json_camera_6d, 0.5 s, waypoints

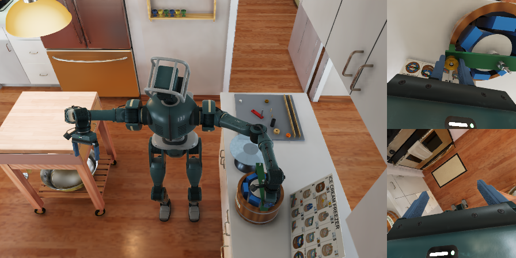R -513 129 1435, -1 93 37, -93 -14 34, 110. L 348 347 1423, 1 68 73, 16 -72 67, 28. Base. Camera 1507, 0 -68 -73
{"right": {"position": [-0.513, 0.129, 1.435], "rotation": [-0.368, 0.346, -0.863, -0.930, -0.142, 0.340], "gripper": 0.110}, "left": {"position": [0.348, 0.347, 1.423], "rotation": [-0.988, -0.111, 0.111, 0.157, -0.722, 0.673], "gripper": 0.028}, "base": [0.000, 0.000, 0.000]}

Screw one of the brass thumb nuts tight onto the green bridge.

{"right": {"position": [-0.513, 0.129, 1.435], "rotation": [-0.368, 0.346, -0.863, -0.930, -0.142, 0.340], "gripper": 0.110}, "left": {"position": [0.348, 0.347, 1.423], "rotation": [-0.387, -0.676, 0.626, 0.922, -0.286, 0.261], "gripper": 0.021}, "base": [0.000, 0.000, 0.000]}
